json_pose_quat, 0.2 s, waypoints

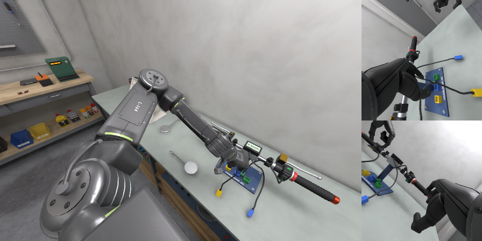R 390 -212 160, 62 16 -77, 74 19 64, 31, tips 12 9 91, 13 69 91, 5 36 62, -8 34 55, -18 32 50. L 473 71 200, 23 8 -97, -53 85 -6, 17, tips 13 -19 104, 13 -60 105, 5 -37 62, -8 -34 56, -18 -33 50. Base. Head 43 40. Camera 115 58 691, 56 53 -64, 69 -73 0
{"right": {"position": [0.390, -0.212, 0.160], "rotation": [0.207, 0.575, 0.744, 0.271], "gripper": 0.031, "thumb": [0.012, 0.009, 0.091], "index": [0.013, 0.069, 0.091], "middle": [0.005, 0.036, 0.062], "ring": [-0.008, 0.034, 0.055], "little": [-0.018, 0.032, 0.050]}, "left": {"position": [0.473, 0.071, 0.200], "rotation": [0.123, -0.275, 0.953, 0.004], "gripper": 0.017, "thumb": [0.013, -0.019, 0.104], "index": [0.013, -0.060, 0.105], "middle": [0.005, -0.037, 0.062], "ring": [-0.008, -0.034, 0.056], "little": [-0.018, -0.033, 0.050]}, "base": [0.000, 0.000, 0.000], "head": [0.758, 0.695]}

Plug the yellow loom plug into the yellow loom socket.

{"right": {"position": [0.390, -0.212, 0.159], "rotation": [0.206, 0.575, 0.744, 0.270], "thumb": [0.013, 0.009, 0.091], "index": [0.013, 0.070, 0.091], "little": [-0.018, 0.032, 0.049]}, "left": {"position": [0.442, 0.075, 0.148], "rotation": [0.143, -0.172, 0.975, 0.008], "thumb": [0.013, -0.018, 0.105], "middle": [0.005, -0.037, 0.063]}}
